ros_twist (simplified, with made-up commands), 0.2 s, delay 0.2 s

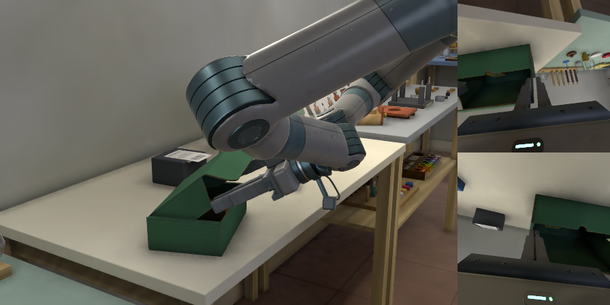R 613 -33 879, 87 16 -47, -18 98 -1, 2. L 546 188 893, 86 15 -48, -17 98 0, 14. Base. Camera 130 1098 1278, 38 -88 -27, -92 -39 -2

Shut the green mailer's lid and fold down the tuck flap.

right_twist: {linear: {x: 0.000, y: 0.003, z: 0.000}, angular: {x: 0.00, y: 0.00, z: 0.00}}
right_gripper: {position: 0.000}
left_twist: {linear: {x: 0.084, y: 0.056, z: 0.075}, angular: {x: -0.32, y: 0.68, z: -0.67}}
left_gripper: {position: 0.014}
cmd_vel: {linear: {x: 0.000, y: 0.000}, angular: {z: 0.00}}
